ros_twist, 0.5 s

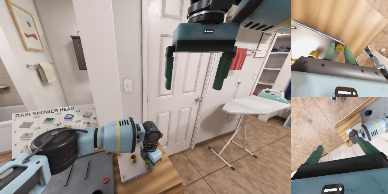R 419 -106 487, 0 0 -100, 0 100 0, 110. L 515 -7 47, 0 0 -100, -80 -60 0, 30. Base. Camera 179 3 546, 93 3 -36, 3 -100 0

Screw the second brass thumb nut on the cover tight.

right_twist: {linear: {x: 0.000, y: 0.000, z: 0.000}, angular: {x: 0.00, y: 0.00, z: 0.00}}
right_gripper: {position: 0.110}
left_twist: {linear: {x: 0.000, y: 0.000, z: 0.000}, angular: {x: 0.00, y: 0.00, z: 1.73}}
left_gripper: {position: 0.030}
cmd_vel: {linear: {x: 0.000, y: 0.000}, angular: {z: 0.000}}
